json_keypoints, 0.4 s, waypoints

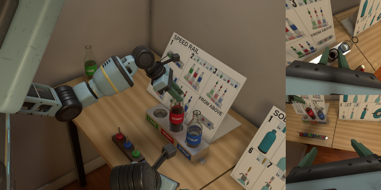R 443 -50 1071, 50 42 -76, 65 -76 0, 110. L 645 361 976, 60 -26 -76, -41 -91 0, 27. Base. Camera 247 -536 1794, 21 74 -64, 96 -28 0
{"right": {"points": [383.5, -99.9, 1162.7, 401.0, -0.1, 1071.2, 485.1, -99.3, 1071.6]}, "left": {"points": [573.5, 392.7, 1066.7, 635.6, 339.7, 975.8, 654.5, 382.2, 975.8]}, "base": [0.0, 0.0, 0.000]}

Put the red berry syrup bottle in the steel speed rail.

{"right": {"points": [383.2, -100.1, 1162.7, 400.8, -0.3, 1071.2, 484.9, -99.4, 1071.6]}, "left": {"points": [573.2, 392.4, 1047.0, 640.9, 351.5, 956.1, 649.0, 369.8, 956.2]}, "base": [-0.2, 0.0, 0.000]}
